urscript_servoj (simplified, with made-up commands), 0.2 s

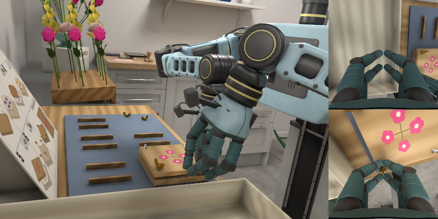R joints 74 12 -85 109 -104 97 25, 335 42 70, 0 0 -100, -33 -94 0, 0, tips 19 -7 131, 19 7 131, -19 6 131, -19 -8 130. L joints 57 66 -50 127 -106 89 -35, 448 224 147, 31 -13 -94, -2 -99 13, 2, tips 19 9 131, 19 -9 131, -19 -9 131, -19 9 131. Torso joints 648. Base. Camera 674 623 376, -34 -90 -28, -94 33 9
right: servoj([1.2903, 0.2028, -1.4791, 1.8977, -1.8236, 1.6856, 0.4318])
right: rq_move(255)
right: set_thumb([0.019, -0.007, 0.131])
right: set_index([0.019, 0.007, 0.131])
right: set_middle([-0.019, 0.006, 0.131])
right: set_ring([-0.019, -0.008, 0.130])
left: servoj([0.9887, 1.1527, -0.8685, 2.2185, -1.8425, 1.5475, -0.6180])
left: rq_move(251)
left: set_thumb([0.019, 0.009, 0.131])
left: set_index([0.019, -0.009, 0.131])
left: set_middle([-0.019, -0.009, 0.131])
left: set_ring([-0.019, 0.009, 0.131])
set_torso([0.648])
set_base([0.000, 0.000, 0.0000])

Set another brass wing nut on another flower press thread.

right: servoj([1.2328, 0.1964, -1.4311, 1.8980, -1.8678, 1.7376, 1.0719])
right: set_thumb([0.018, 0.002, 0.127])
right: set_index([0.019, -0.006, 0.125])
right: set_middle([-0.019, -0.007, 0.125])
right: set_ring([-0.019, 0.005, 0.124])
left: servoj([0.9910, 1.1510, -0.8678, 2.2181, -1.8413, 1.5507, -0.6173])
left: rq_move(252)
set_torso([0.647])
